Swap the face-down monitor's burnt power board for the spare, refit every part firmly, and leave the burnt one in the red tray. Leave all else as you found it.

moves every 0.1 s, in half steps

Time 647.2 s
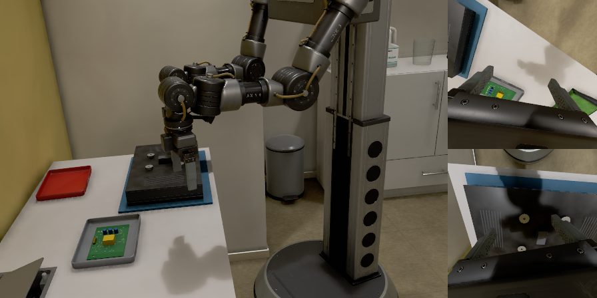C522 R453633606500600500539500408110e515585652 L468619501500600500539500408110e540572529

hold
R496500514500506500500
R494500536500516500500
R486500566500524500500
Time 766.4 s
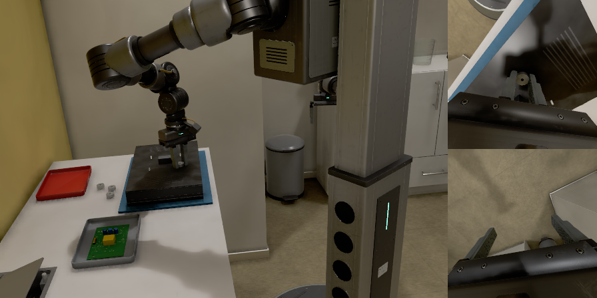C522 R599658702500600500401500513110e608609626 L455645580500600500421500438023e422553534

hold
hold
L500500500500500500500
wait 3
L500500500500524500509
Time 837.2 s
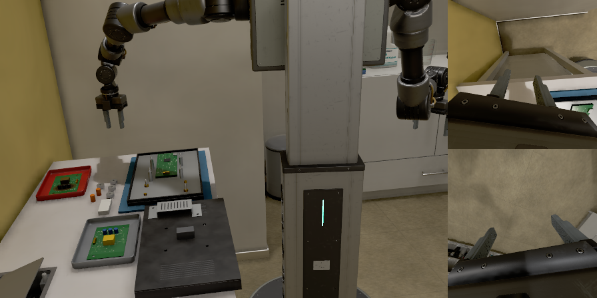C522 R691658657500600500436500577110e646609595 L384638669500600500598500478046e413534625

B500500482
B500500482
B500500483
B500500484
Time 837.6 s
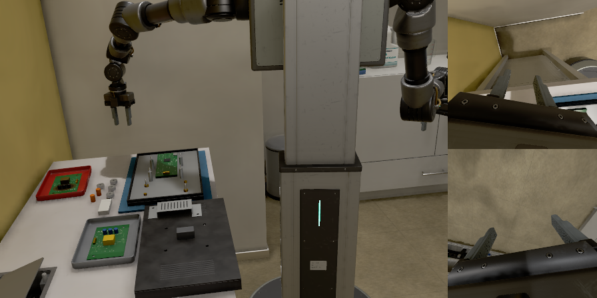C522 R695658651500600500440500580110e648609591 L389638677500600500596500473046e417534633

B500500485
B500500486
B500500487
B500500489
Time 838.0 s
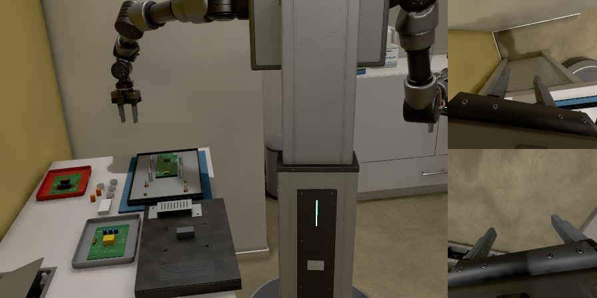C522 R699658645500600500444500583110e649609587 L394638684500600500595500469046e420534638

B500500490
B500500492
B500500493
B500500496
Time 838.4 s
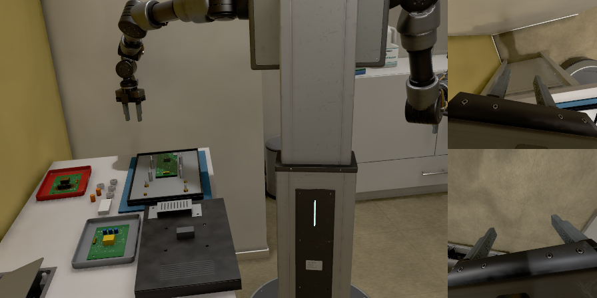C522 R701658642500600500446500584110e650609585 L398638688500600500594500467046e422534642

B500500497
hold
hold
B500500498
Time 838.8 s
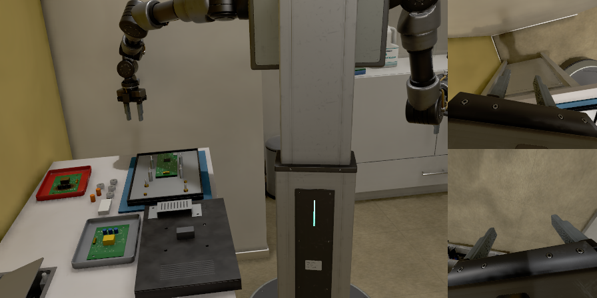C522 R702658641500600500446500584110e650609584 L398638689500600500594500466046e423534643

B500500496
B500500494
B500500493
B500500492
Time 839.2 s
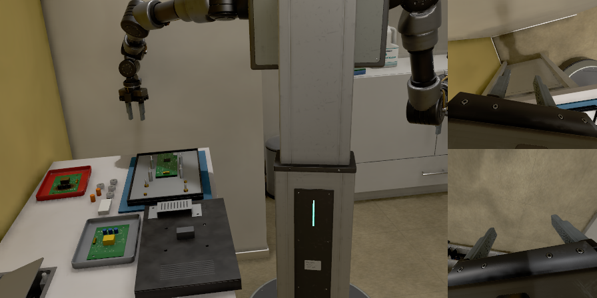C522 R703658639500600500447500585110e650609583 L400638691500600500594500465046e424534645

B500500492
B500500492
B500500492
B500500492
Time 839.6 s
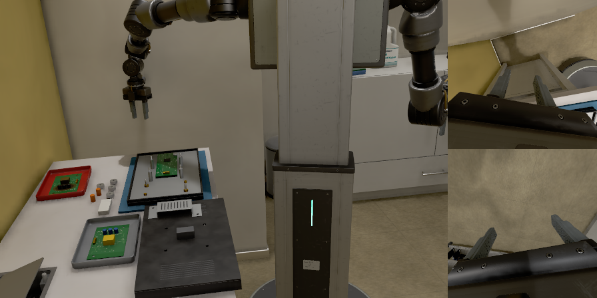C522 R705658635500600500449500586110e651609581 L403638695500600500593500463046e426534648

B500500493
B500500494
B500500496
hold
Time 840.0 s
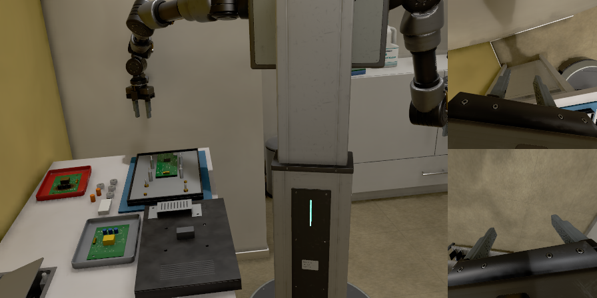C522 R706658633500600500451500587110e651609579 L406638698500600500592500461046e427534650

hold
hold
L500500500500500500500
hold
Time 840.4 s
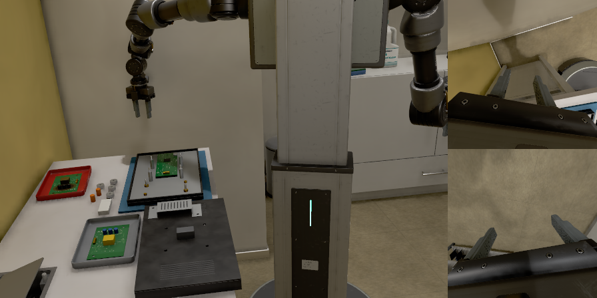C522 R706658633500600500451500587110e651609579 L406638698500600501592500461046e427534649

hold
hold
hold
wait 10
L513500478
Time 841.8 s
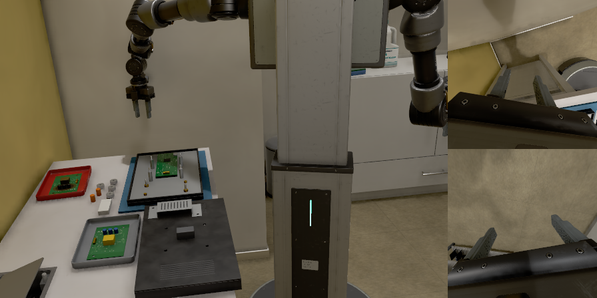C522 R706658633500600500451500587110e651609579 L406638698500600500592500461046e427534649

L526500457500498500500
L540498434500488500500
L545498427500472500500
L544498430500442500500
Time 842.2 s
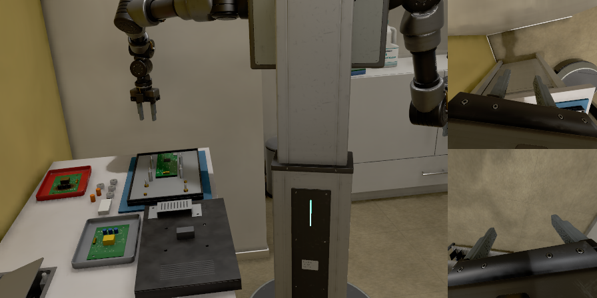C522 R706658633500600500451500587110e651609579 L413638686500600500596501473046e419530639

L539500440502412499500
L536500446502394499500
L533500446499388498500
L533500446499388498500
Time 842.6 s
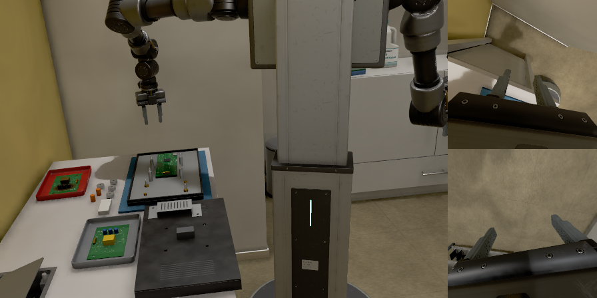C522 R706658633500600500451500587110e651609579 L420638675499600501592500540046e414528629

L533500446499388498500
L532500448500390500500
L531500449499388498500
L531500454499388498500
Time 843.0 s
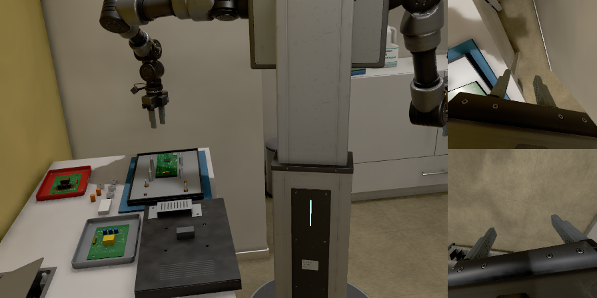C522 R706658633500600500451500587110e651609579 L426638665500600500540500592046e411527623

L526500457499390498500
L524500465500390500500
L518500468500388500500
L517500474500388500500
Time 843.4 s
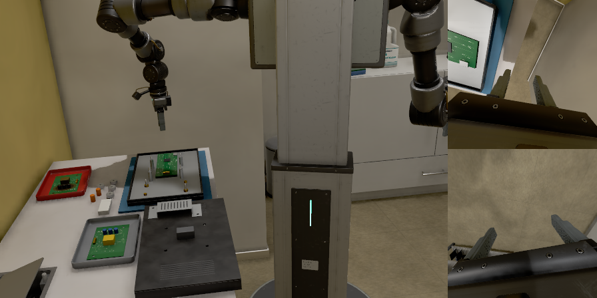C522 R706658633500600500451500587110e651609579 L431638658500600500468500595046e410526620

L513500478500396500500
L509500488500430500500
hold
hold
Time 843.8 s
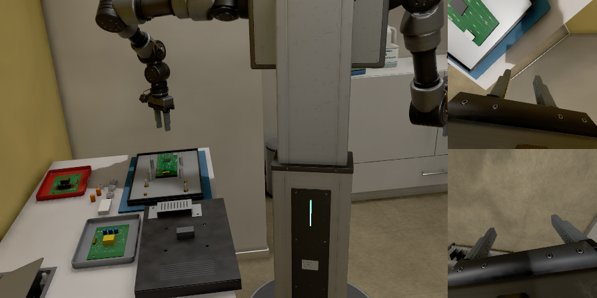C522 R706658633500600500451500587110e651609579 L432638656499600500433500575046e410525619

hold
hold
B500500507
B500500519
R498500501 B500500534
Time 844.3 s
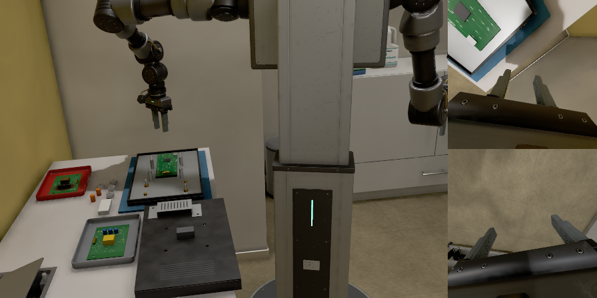C522 R704658637500600500448500586110e651609581 L429638652499600500431500572046e408525616

R497498502 L496500498 B500500548
R497498502 L496500498502498499500 B500500559
L498500497 B500500568
R500500500 B500500574
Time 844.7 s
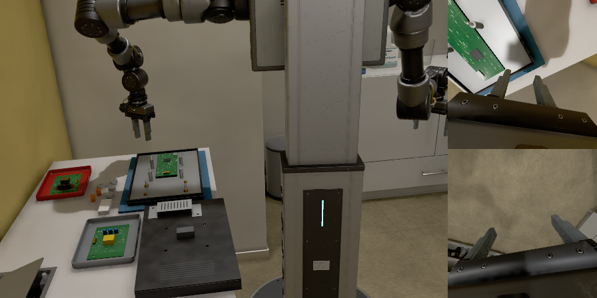C522 R687658662500600500434500575110e646609596 L415638628500600500419500559046e401525591

L501500497 B500500578
R500500500 L499500498 B500500578
B500500577
B500500572
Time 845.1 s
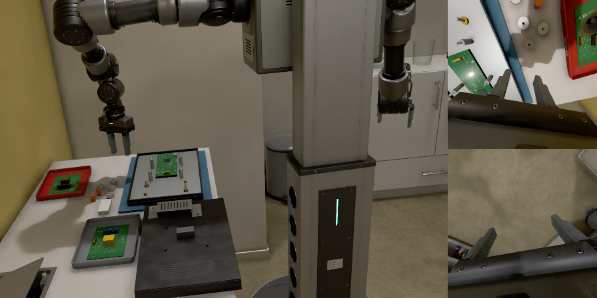C522 R661658688500600500419500559110e635609614 L403639593500600500408500539046e398525554

R500500500 B500500565
B500500555
L501498502 B500500544
R503500501 L502498503 B500500530
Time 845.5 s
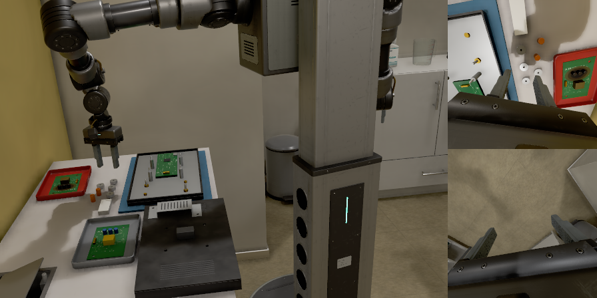C522 R640658701500600500411500546110e625609626 L399638570500600500403500525046e401525528

R504500500 B500500516
L502500503 B498500510
R503502498 L500500504 B493500518
L500500500 B486500535
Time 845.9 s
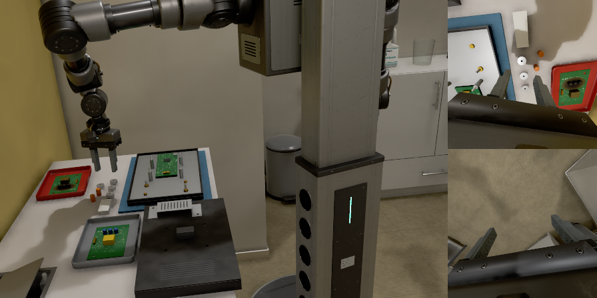C522 R635658704500600499409500542110e622609628 L400638562500600500402500520046e403525520

R498496497 L500498493 B479499552
B475499564
R496496498 L499500491 B473498569
L501500497 B473498567
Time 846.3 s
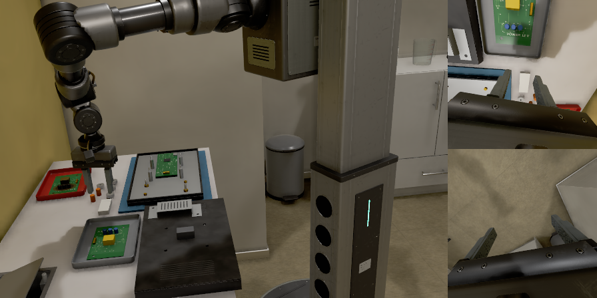C522 R611657705500600500403500524110e614609629 L406639522500600500400500502046e416525485

B475499563
L502498503 B480499550
B486499535
R501502502 L499500505 B492500518
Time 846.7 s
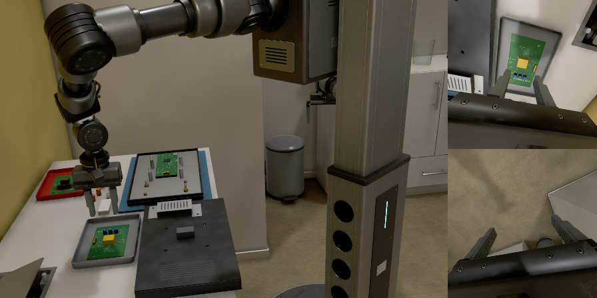C522 R594657704500600500401500511110e606609628 L416638495499600501401499489046e432525456

R502502503
R505504504 L498500508
R502502503
hold
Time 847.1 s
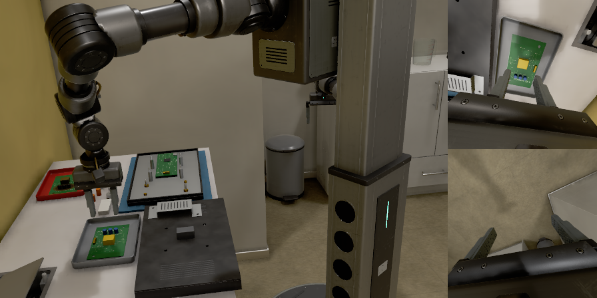C522 R595658704500600500401500511110e606609628 L416638496500600500401500489046e433525455

hold
hold
R500500500
hold
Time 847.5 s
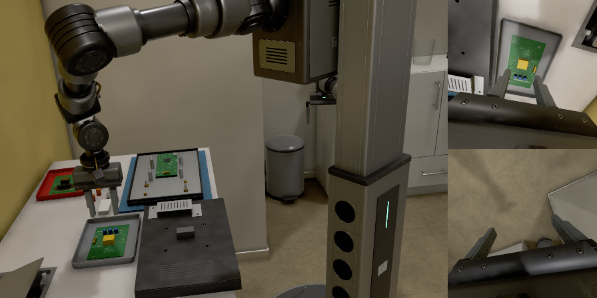C522 R595658704500600500401500511110e606609628 L416638496500600500401500489046e433525455

hold
hold
L502526499
L500550500
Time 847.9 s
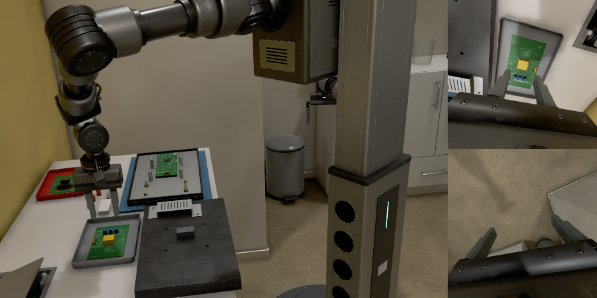C522 R595658704500600500401500511110e606609628 L416641495500600500401500489046e433526456

L502564499
L500556500500502500500
L502536499
hold
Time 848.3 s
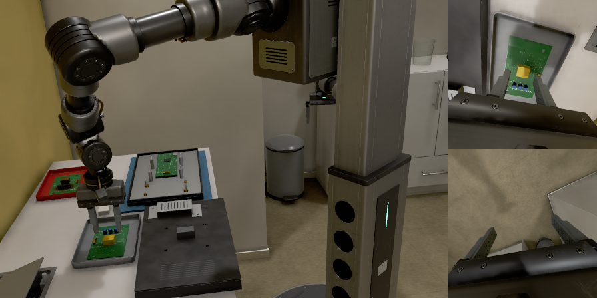C522 R595658704500600500401500511110e606609628 L416651495500600500401500490046e430531460

hold
hold
hold
L497520499
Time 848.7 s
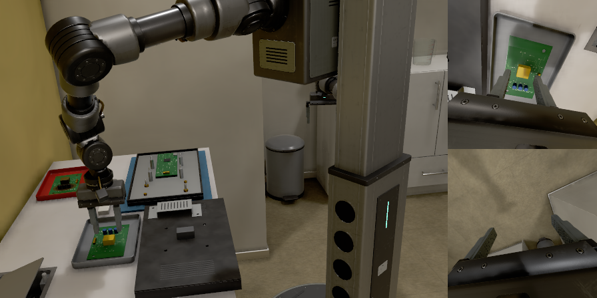C522 R595658704500600500401500511110e606609628 L416651495500600500401500490046e430531460

L496538500499500498500
L498546501
L498536504
L500520500
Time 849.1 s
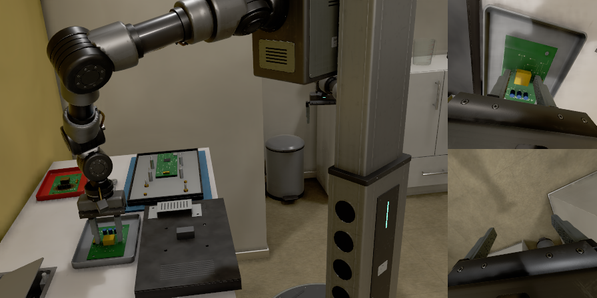C522 R595658704500600500401500511110e606609628 L415659496501600500401501490046e428536465

L500506500
hold
hold
hold
L500500500500500500460
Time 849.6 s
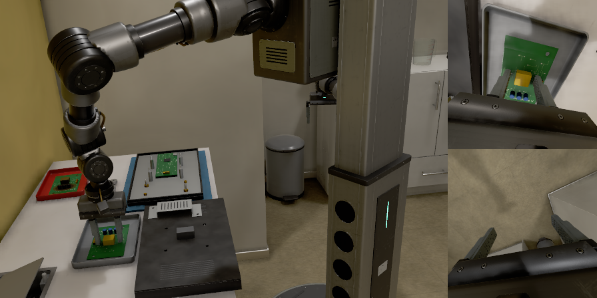C522 R595658704500600500401500511110e606609628 L415659495500600500401500490046e428536465

L500500500500500500460
L500500500500500500460
hold
hold
hold
